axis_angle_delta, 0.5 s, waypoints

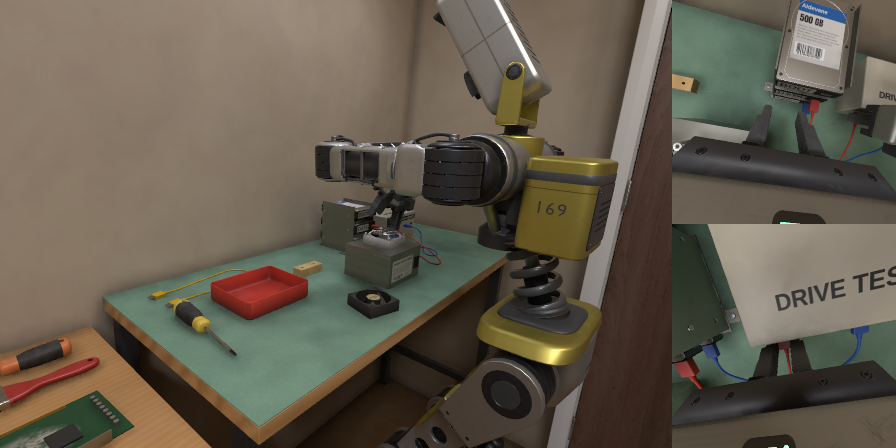R 487 -274 878, 16 2 -99, 8 -100 0, 17. L 438 -99 967, 55 3 -84, 6 -100 0, 34. Base. Camera -234 774 1184, 67 -70 -23, -71 -70 5

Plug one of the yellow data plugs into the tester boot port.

right position: 0.3 -0.1 0.0; rotation: -0.13 -0.99 0.04 0.5; gripper: 0.0
left position: 0.1 0.0 -0.1; rotation: -0.01 1.00 0.00 0.1
base: 0.0 0.0 0.1
